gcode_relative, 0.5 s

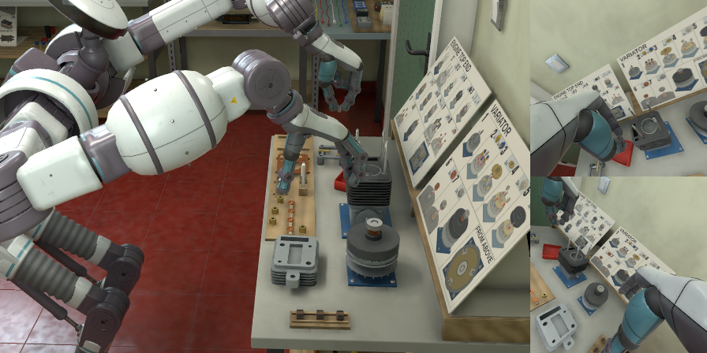R 719 -445 286, 0 0 -100, 94 34 0, 111, tips 21 -8 153, 30 124 155, 6 124 155. L 774 -92 289, -1 -1 -100, -98 -22 1, 0, tips 21 -46 153, 24 -72 155, 9 -55 79. Base. Camera 686 -1513 896, -5 87 -49, 100 5 -1

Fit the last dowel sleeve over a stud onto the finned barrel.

T2 G91 G1 X39.7 Y-16.3 Z-27.3 A0.0 B0.0 C11.5 S0.1
